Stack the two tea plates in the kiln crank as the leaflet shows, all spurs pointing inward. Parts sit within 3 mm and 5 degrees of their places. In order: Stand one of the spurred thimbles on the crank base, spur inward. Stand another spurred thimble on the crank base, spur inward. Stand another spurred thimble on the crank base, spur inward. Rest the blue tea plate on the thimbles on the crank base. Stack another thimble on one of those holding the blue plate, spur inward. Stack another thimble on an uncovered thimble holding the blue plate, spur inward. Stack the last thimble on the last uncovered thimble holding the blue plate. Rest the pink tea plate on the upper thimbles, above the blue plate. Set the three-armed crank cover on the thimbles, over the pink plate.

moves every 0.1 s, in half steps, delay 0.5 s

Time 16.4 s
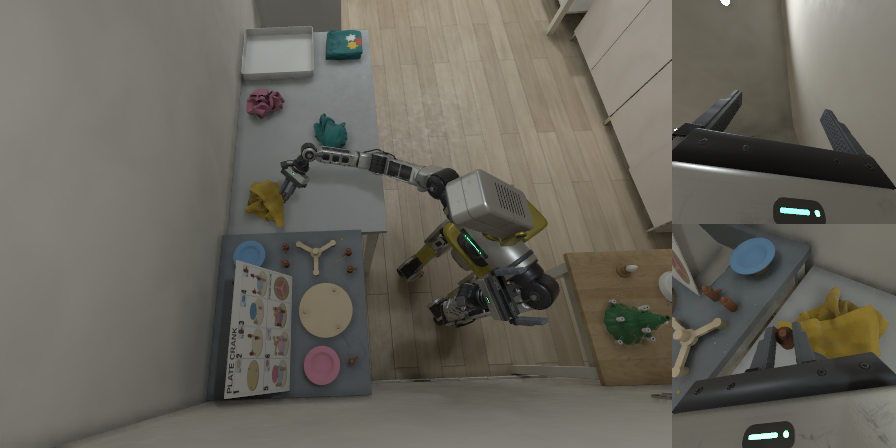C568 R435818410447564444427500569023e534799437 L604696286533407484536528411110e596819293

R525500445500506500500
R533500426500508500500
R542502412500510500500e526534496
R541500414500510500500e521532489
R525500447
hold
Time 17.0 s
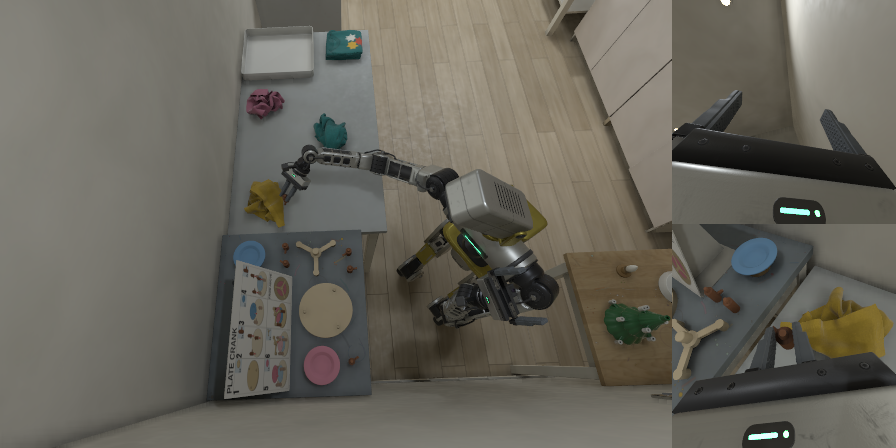C568 R436818407446564445428500570021e536800438 L605696286533407484536528411110e596819293

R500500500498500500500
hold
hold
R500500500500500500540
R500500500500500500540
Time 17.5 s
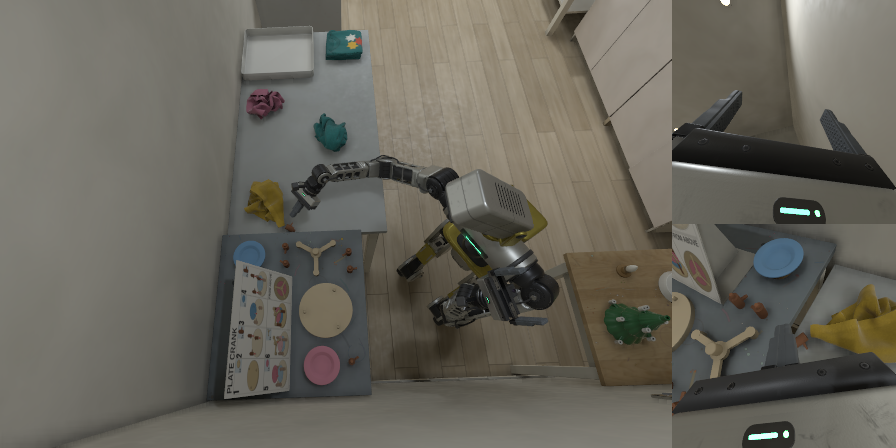C568 R445818388442564450434499575000e541808437 L605696286533407484536528411110e596819293

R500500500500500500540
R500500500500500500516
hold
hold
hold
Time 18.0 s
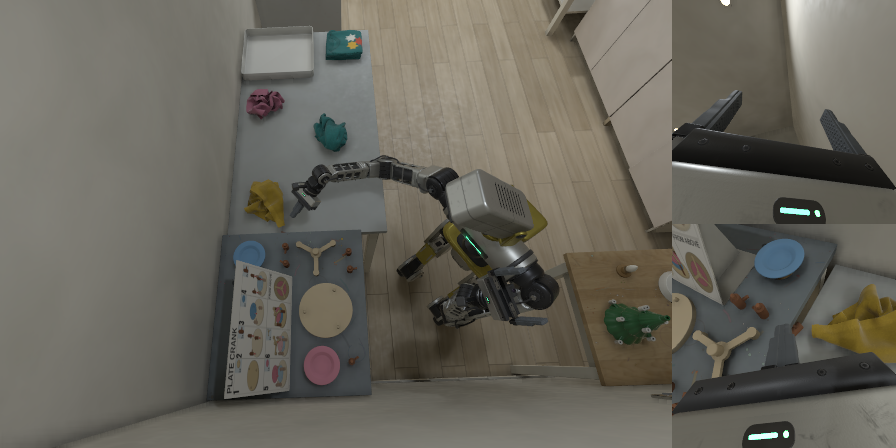C568 R445818388442564449434500575009e542808437 L605696286533407484536528411110e596819293

hold
B502500500
B511500500
B524500500
B533500500
B530500500
B516500500
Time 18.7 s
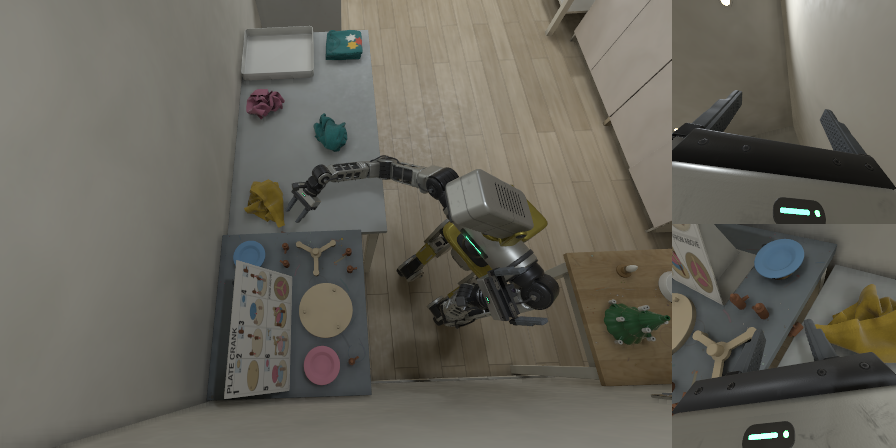C568 R445818388442564449434500575055e542808437 L605696286533407484536528411110e596819293

hold
hold
hold
hold
hold
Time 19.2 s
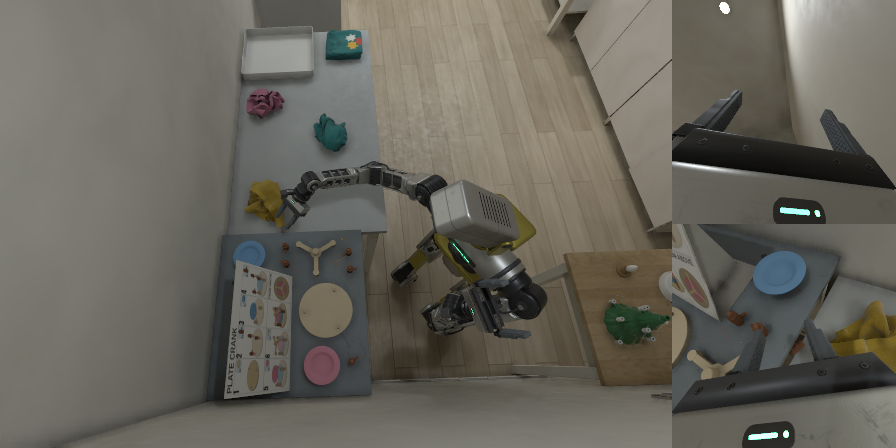C568 R434819380442564450434500575055e532808430 L593696279533407484536528411110e587819286

hold
R500506504502494500500
R501514508504488502500
R503524512504478504500
R505532518506470504503
R507538522508466504500
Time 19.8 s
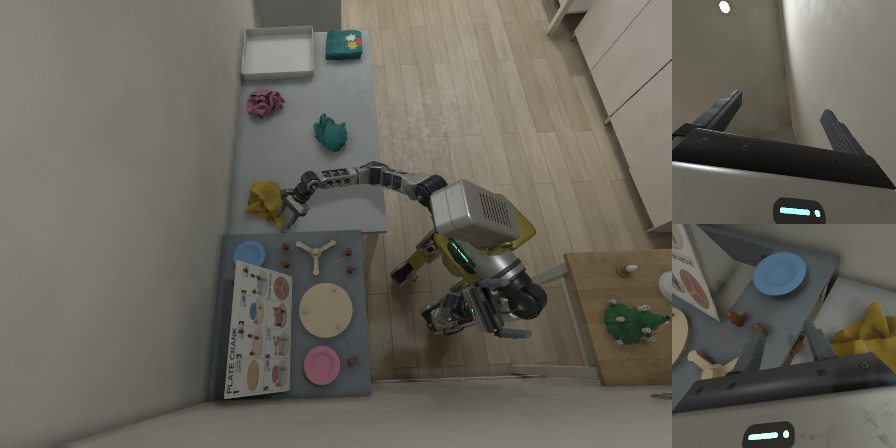C568 R435818381442564450434500575055e531808430 L594696279533407484536528411110e586819286

R507540522508464504500
R507542522508464506500
R505542522507464508500
R507538520507466508500
R505538518506470506500
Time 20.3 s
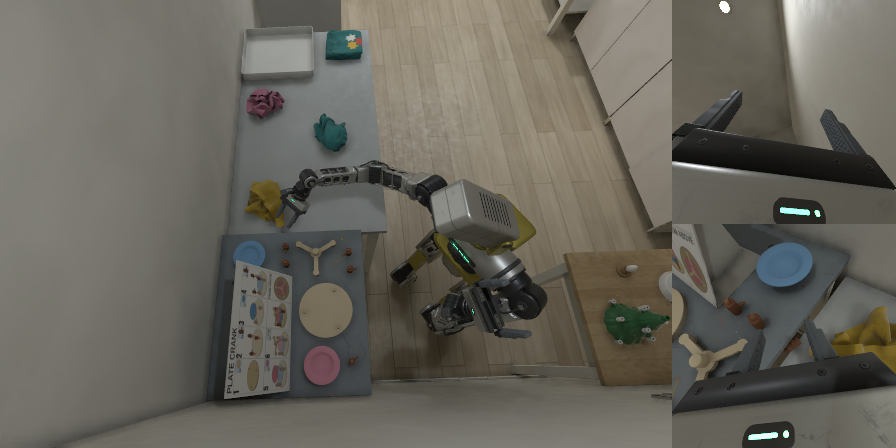C568 R436823383449565443424496564058e531807431 L594696279533407484536528411110e586819286

R501544510504478504500
R498550500504486502500
R497548492502492502500
R497538490
R498522494
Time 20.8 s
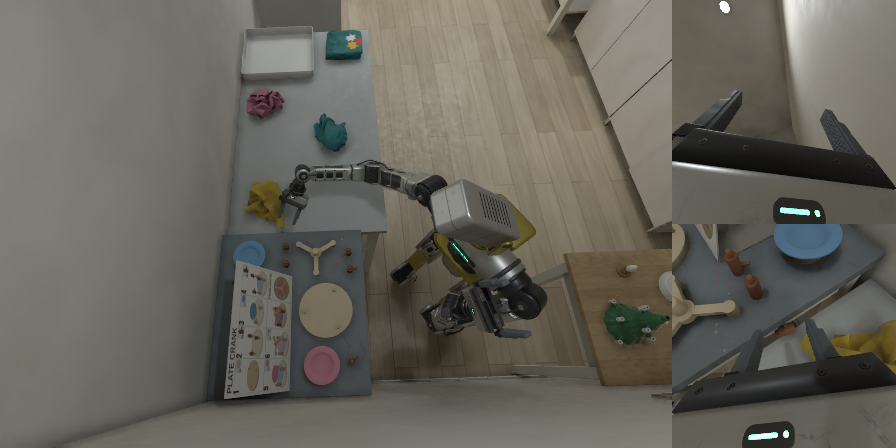C568 R437834389465566433407487536058e528805430 L594696279533407484536528411110e586819286

hold
hold
hold
R495512490
R489522479502502498500
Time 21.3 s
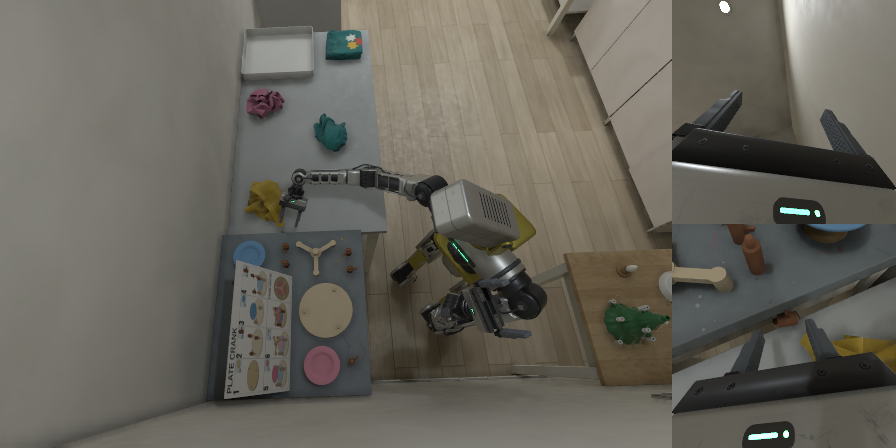C568 R437846389472566431404484523058e524806425 L594696279533407484536528411110e586819286

R488528473
R488528473
R490528475
R489522477
R491520479
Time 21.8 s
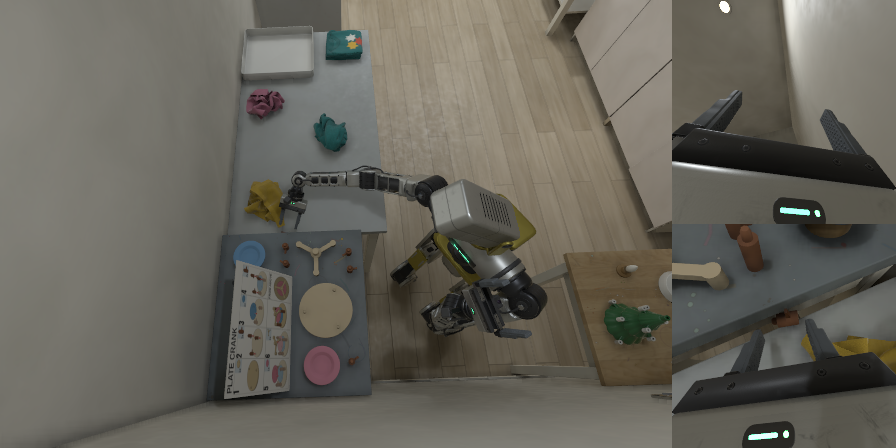C568 R436848388472567431404484524058e524806423 L594696279533407484536528411110e586819286

R493518482
R495510490
hold
R500500500
hold
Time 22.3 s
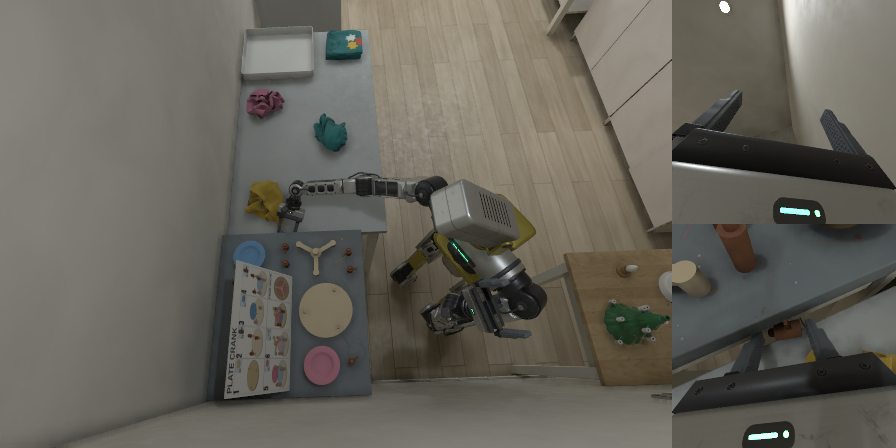C568 R433855381472567431404485524058e520807417 L594696279533407484536528411110e586819286

R500500500500500500460
R500500500500500500460
R500500500500500500460
R500500500500500500490
R500500500500500500490
R500500500500500500490
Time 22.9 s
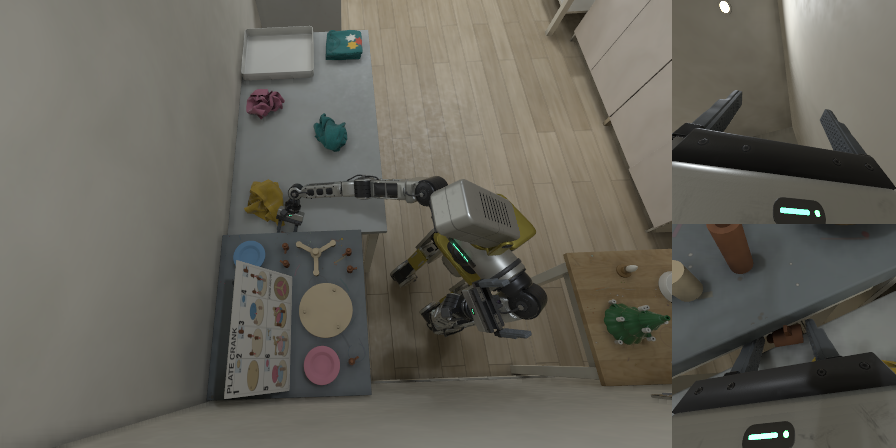C568 R432857379472567432404484524058e519807414 L594696279533407484536528411110e586819286

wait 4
R504492506
R505484512
R509474523e513504519
R510468527
R514458533
R516446533
R519438517504502498500
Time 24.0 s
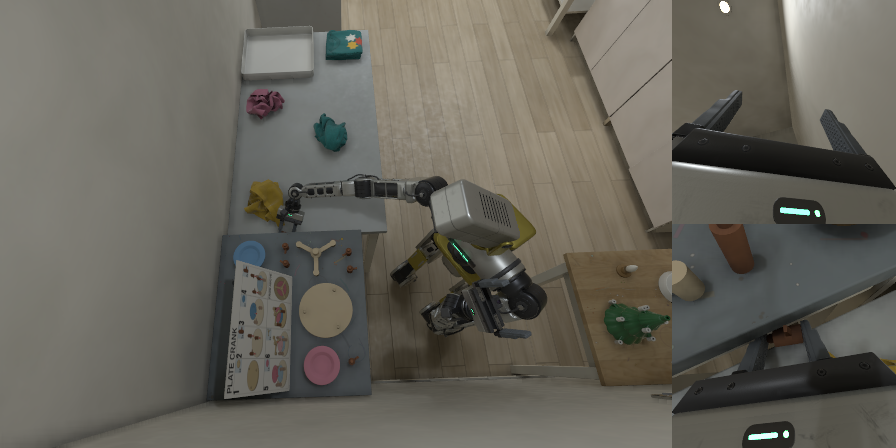C568 R433856380472567432404484524045e519807414 L594696279533407484536528411110e586819286

R520432495508506495500
R526424470513510491500
R531422452515512487500
R538436434517512487500e494484508
R541456420519514487500e485492491
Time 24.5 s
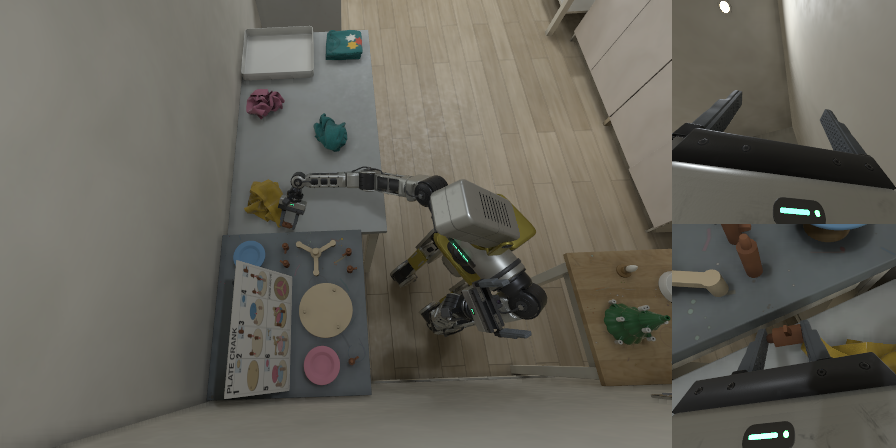C568 R436845388471568432404484525045e524806423 L594696279533407484536528411110e586819286

R544478411519516485500e477496477
R544490407519516485500e470500462
R546496405519514485500e467506448
R546498405519514485500e464508434
R546498405519516485500e463508422
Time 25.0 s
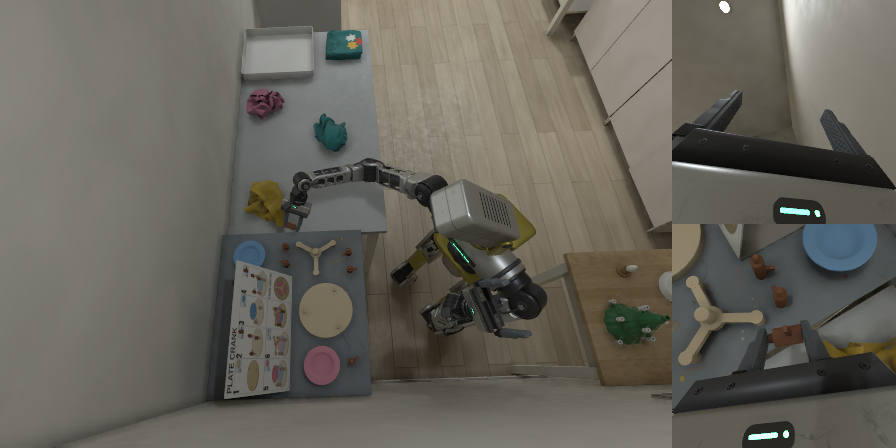C568 R445827376472579445406489532045e526802430 L594696279533407484536528411110e586819286

R546498407519516485500e463506412
R546496405519514485500
R548496405517514483500e466484410
R548498405515514483500e465466420
R548504407515512485500e469460420
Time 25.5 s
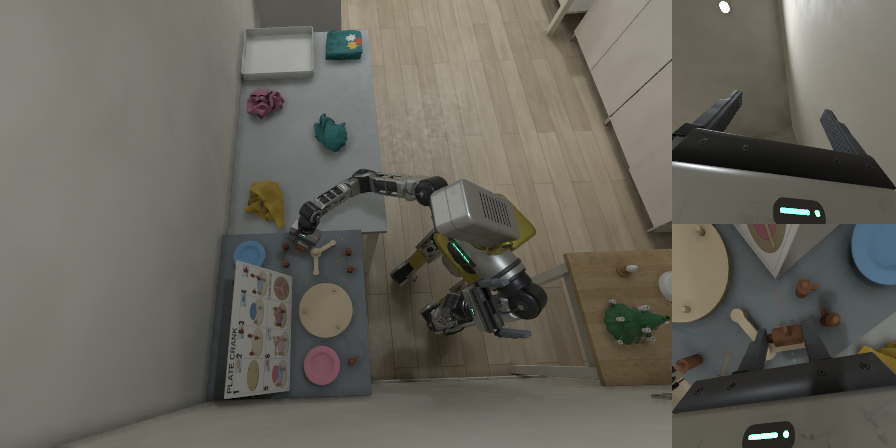C568 R457825351478591465410495544045e518802419 L594696279533407484536528411110e586819286

R550516409511510489500e481470425
R550528411506508492500e494486432
R547538419502504496500
R540542430500500498500
R529542454
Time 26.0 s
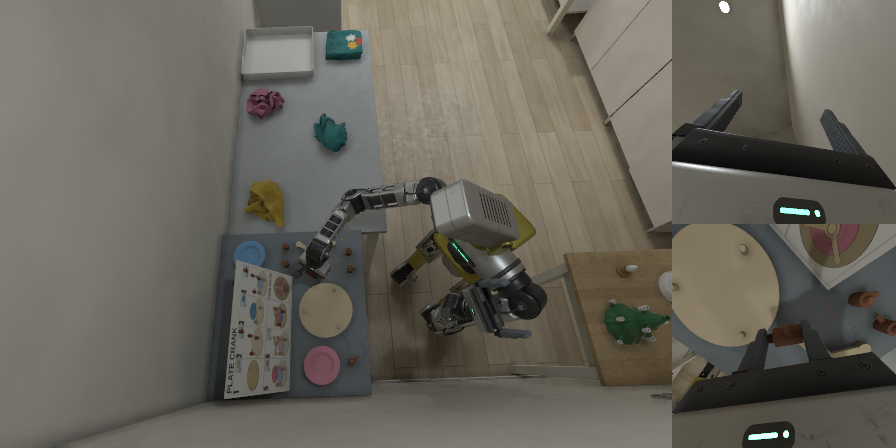C568 R470824325488598484416499555045e508799395 L594696279533407484536528411110e586819286

R518536473
R507530488
R502526496500500500516
R500516500
hold
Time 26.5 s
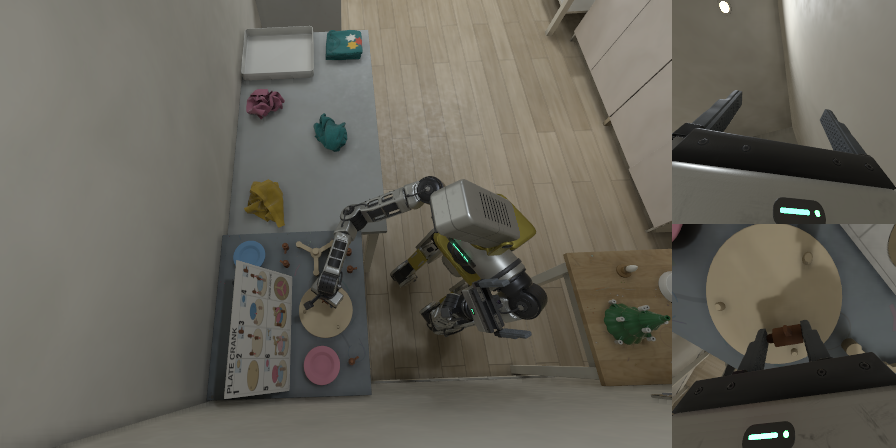C568 R482833304492599489419500558045e507797377 L594696279533407484536528411110e586819286

hold
hold
hold
hold
hold
